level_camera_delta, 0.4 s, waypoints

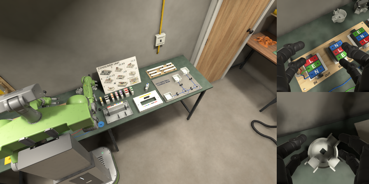R -511 1273 1045, -9 87 49, 99 0 17, 60, tips 18 -38 147, 18 38 146, -18 38 147, -18 -38 146. L -766 1120 751, 9 77 64, 99 0 -14, 69, tips 18 42 147, 18 -43 147, -18 -43 147, -18 43 147. Base. Camera 2161, -1 80 60, 100 1 0

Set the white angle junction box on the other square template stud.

R499490501500500500476t500513498i500481497m500481497r500519497 L500500500500500500501t500500500i500499500m500499500r500501500
